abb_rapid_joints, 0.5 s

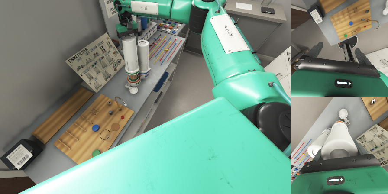R joints 100 27 -104 63 -78 86 -148, 750 -218 348, -1 -1 -100, -5 100 -1, 87. L joints -10 129 33 123 132 -84 46, 403 299 548, 0 0 -100, 0 -100 0, 110. Torso joints 832. Base. Head -25 57. Camera 120 -30 749, 49 -24 -84, -43 -90 0
T_ROB_R: MoveAbsJ [99.5,26.6,-104.3,63.1,-78.3,85.5,-147.8], vmax, fine, tool0;
T_ROB_R: g_MoveTo 87.2;
T_ROB_L: MoveAbsJ [-9.8,128.7,33.5,123.4,132.2,-83.9,46.3], vmax, fine, tool0;
T_ROB_L: g_MoveTo 110.0;
Set_torso [831.6];
Set_base [0.0,0.0,0.0];
Set_head [-25.5,56.7];

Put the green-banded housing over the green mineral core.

T_ROB_R: MoveAbsJ [98.1,26.6,-104.5,63.3,-79.1,84.2,-147.6], vmax, fine, tool0;
T_ROB_R: g_MoveTo 77.3;
Set_head [-25.4,56.6];
